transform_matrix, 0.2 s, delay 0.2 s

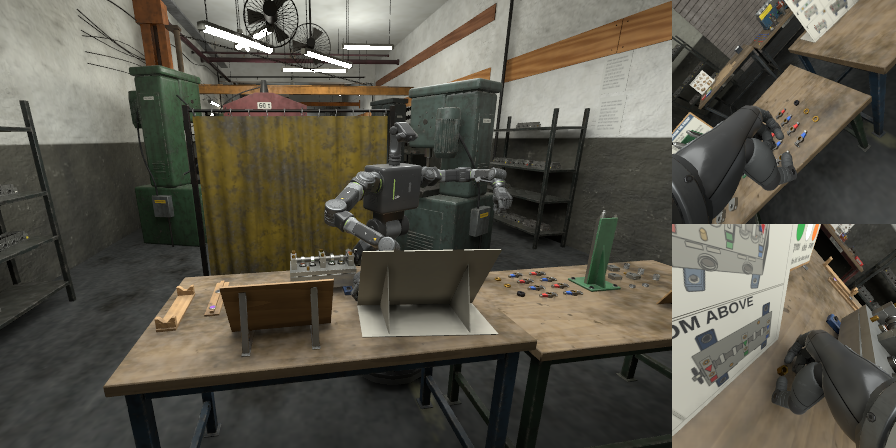R 452 -547 -3, 0 0 -100, -25 -97 0, 12, tips 17 28 106, 17 66 107, 7 44 74, -10 40 66, -22 40 59. L 413 360 204, 5 -5 -100, -77 63 -7, 12, tips 17 -28 107, 18 -66 108, 6 -43 74, -10 -40 66, -22 -39 60. Base. Camera 1312 -1233 590, -81 53 -26, 55 84 -1
right matrix: 0.968 -0.251 0.000 0.452 -0.251 -0.968 0.003 -0.547 -0.001 -0.002 -1.000 -0.003; gripper: 0.012; thumb: 0.017 0.028 0.106; index: 0.017 0.066 0.107; middle: 0.007 0.044 0.074; ring: -0.010 0.040 0.066; little: -0.022 0.040 0.059
left matrix: -0.636 -0.770 0.049 0.413 -0.772 0.634 -0.045 0.360 0.004 -0.066 -0.998 0.204; gripper: 0.012; thumb: 0.017 -0.028 0.107; index: 0.018 -0.066 0.108; middle: 0.006 -0.043 0.074; ring: -0.010 -0.040 0.066; little: -0.022 -0.039 0.060
base: 0.000 0.000 0.000

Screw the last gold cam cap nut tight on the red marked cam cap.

right matrix: 0.968 -0.251 0.000 0.452 -0.251 -0.968 0.003 -0.547 -0.001 -0.003 -1.000 -0.004; gripper: 0.005; thumb: 0.018 0.033 0.106; index: 0.018 0.061 0.107
left matrix: -0.636 -0.770 0.050 0.413 -0.772 0.635 -0.045 0.360 0.003 -0.067 -0.998 0.204; middle: 0.006 -0.044 0.073
